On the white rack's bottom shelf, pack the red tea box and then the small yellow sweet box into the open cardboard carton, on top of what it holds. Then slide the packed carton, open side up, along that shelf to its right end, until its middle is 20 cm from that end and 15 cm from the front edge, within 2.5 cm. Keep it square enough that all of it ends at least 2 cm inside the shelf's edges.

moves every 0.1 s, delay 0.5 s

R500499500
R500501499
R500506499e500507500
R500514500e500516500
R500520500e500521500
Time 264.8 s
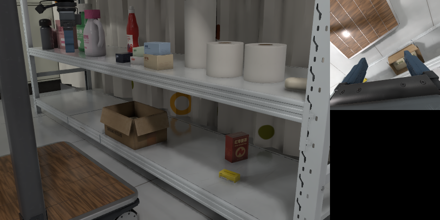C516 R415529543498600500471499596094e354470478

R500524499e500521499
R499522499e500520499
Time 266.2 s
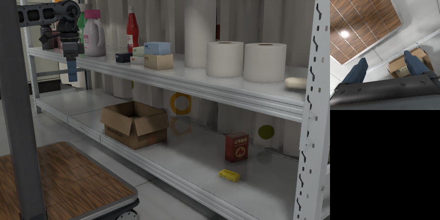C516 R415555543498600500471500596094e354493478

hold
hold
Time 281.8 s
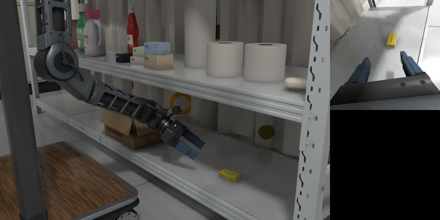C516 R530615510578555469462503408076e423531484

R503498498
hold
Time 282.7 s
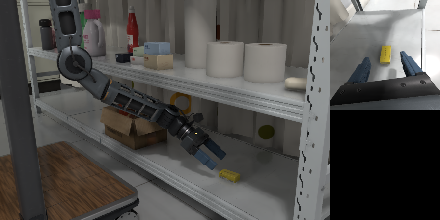C516 R543618499572557460451500413076e431533502

R514512491503496504460
R511508493501498503460
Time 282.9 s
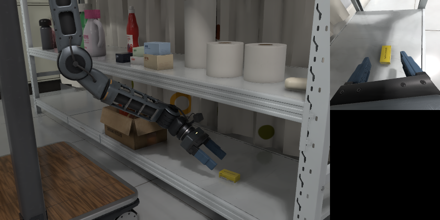C516 R543619499572557460452499412076e431533502

R506503496501499502500
hold
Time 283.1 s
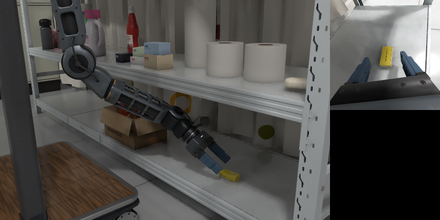C516 R547622497570562465455499410076e433533507

R500498499500500500460
R500498500500500500460e501500504
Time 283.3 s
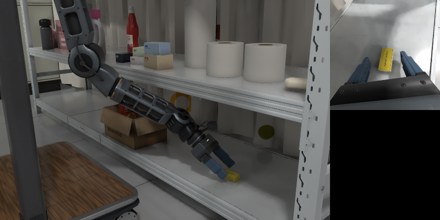C516 R551626495569566469459500409076e438532513

R500499500500500500460
R500499500500500500460
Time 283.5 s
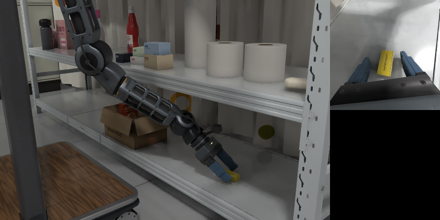C516 R553627494568567470460500408073e443531516

hold
hold
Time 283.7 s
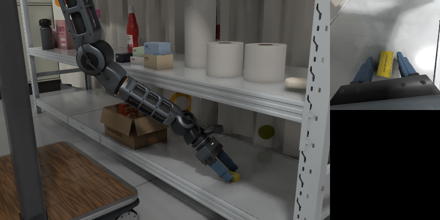C516 R553628494567568471460500408055e444531517

hold
hold
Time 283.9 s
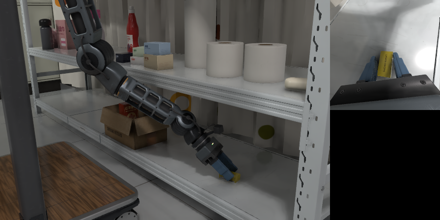C516 R553628494567568471460500408042e444531517

R493491508499497498500
R486483516498493497500
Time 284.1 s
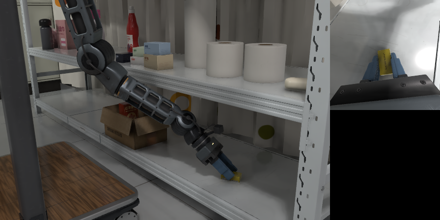C516 R553628494567568471460500408031e444531518

R480479522498490496500
R475481526499488496500
R467483528500487496500
R460484530501486497500e474491447
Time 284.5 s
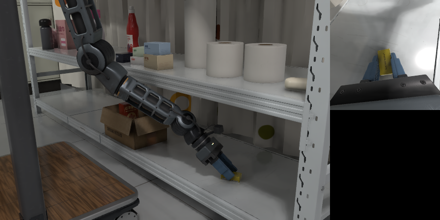C516 R553628494567568471460500408031e444531518

R457485529501486496500e475490457
R457485528501487496500
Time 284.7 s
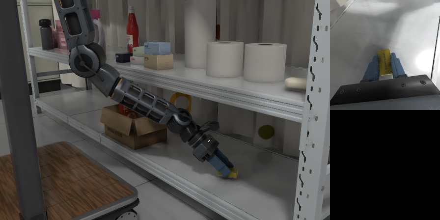C516 R551625496569566472463500407031e436532510

R457484528501488495500
R457483528501488495500
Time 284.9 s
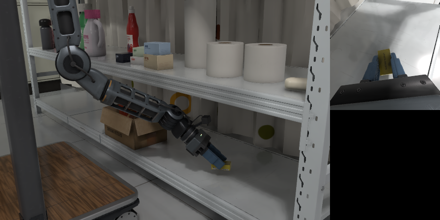C516 R545620502574563478472499404031e429533496

R457482528502487495500
R457481528502487494500
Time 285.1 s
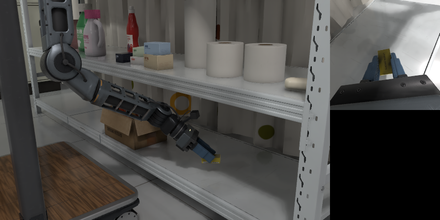C516 R536617508578562486482500402031e424531483

R458480528502487494500
R459479529502488494500
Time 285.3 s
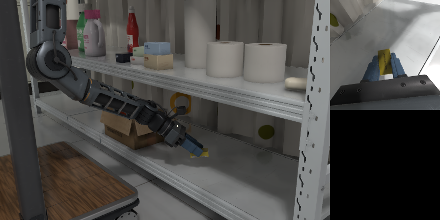C516 R527614514580559494492501400031e419528475

R462476532502488494500
R465474534503488494500
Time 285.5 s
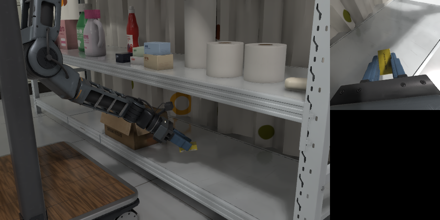C516 R517610520583556502501501400031e415526469

R468473536503487494500
R471472537502487493500
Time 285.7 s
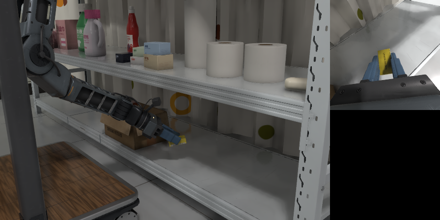C516 R510608524584554508509502400031e412523464

R473474540502488493500
R473479542502488494500
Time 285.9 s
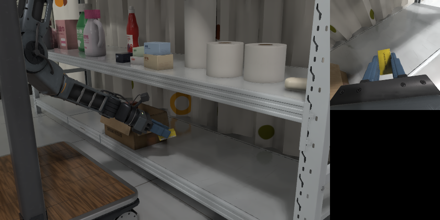C516 R498602532585549519520503402031e409521460

R474486542502489494500
R476493540501489495500
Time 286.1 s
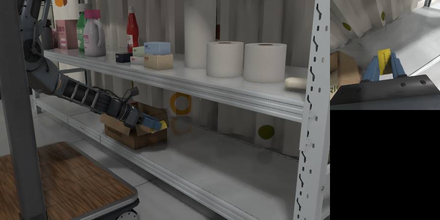C516 R491597539585545528529504404031e408519457

R479500537501490496500
R482503533500492497500
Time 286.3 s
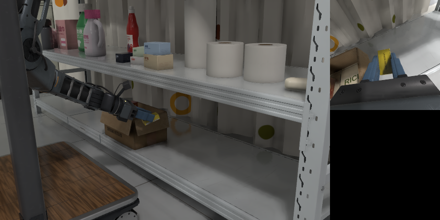C516 R486593545584542535536504407031e408518455

R486504527500494498500
R490504521500495499500
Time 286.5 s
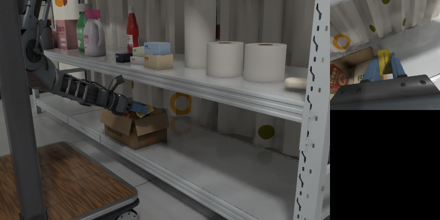C516 R478587556582536545547503412031e410519456

R494502512
hold
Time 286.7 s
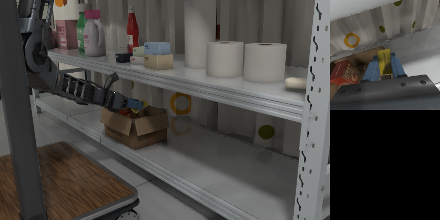C516 R472585565579533551554502416031e412521459

hold
R500499499
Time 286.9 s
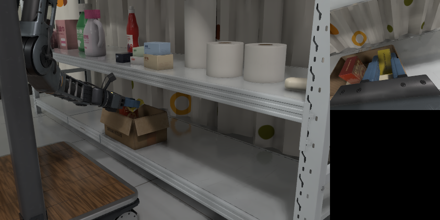C516 R469586571577531555558501419031e413523463

R500500500
R500509502499500502500
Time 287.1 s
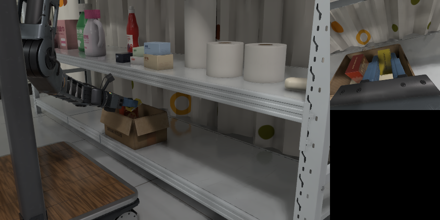C516 R466588577575530559562500422031e415525466

R502518505497500503500
R504521507496501504500
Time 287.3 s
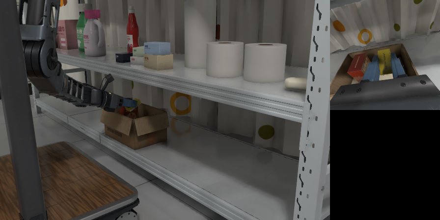C516 R465588578574530560563500422031e415525467

R505519509496501505500
R505515510495500507500
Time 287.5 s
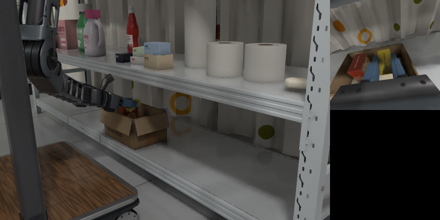C516 R465588578574530560563500422031e415525467

R505511510494501509500
R502509507493501511500
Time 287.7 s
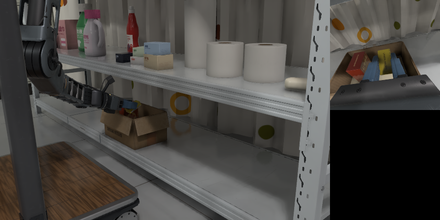C516 R465591579574532559563500422031e415525468

R499508505492500512500
R500505503492499512500
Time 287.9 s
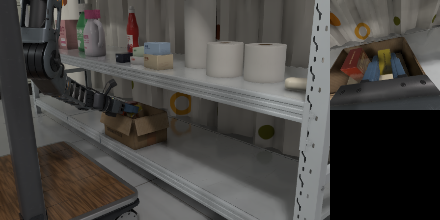C516 R467596581573536558562500422031e415527471

R503500503493498510500
R508494505495498506500
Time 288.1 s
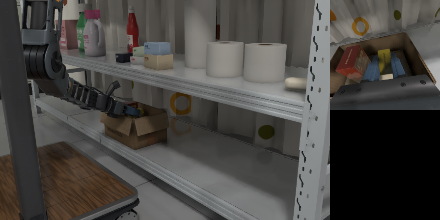C516 R468600583571542556562500421031e415528474

R512490507498498503500
R515494508
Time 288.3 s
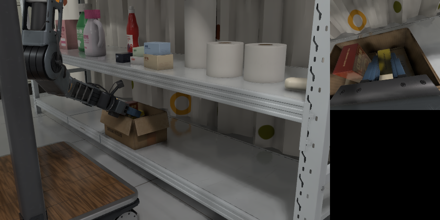C516 R468602585568551553561501421031e414528476

R517503507500499501500
R516511506499499502500
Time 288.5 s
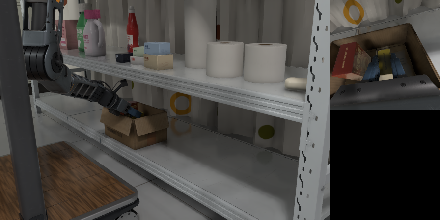C516 R468603585563560550562501421031e415529477

R514516506498499503500
R510520504496500504500
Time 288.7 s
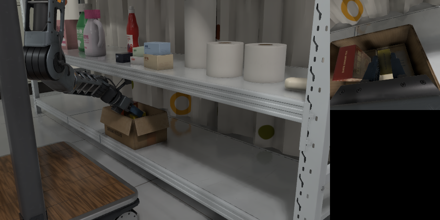C516 R470602586560563549562501422031e416529478

R505520503495501505500
R501516501495501505500
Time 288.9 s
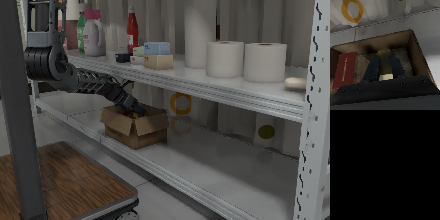C516 R474601589559564549563501423031e417529479

R500511500496501503500
R500505500
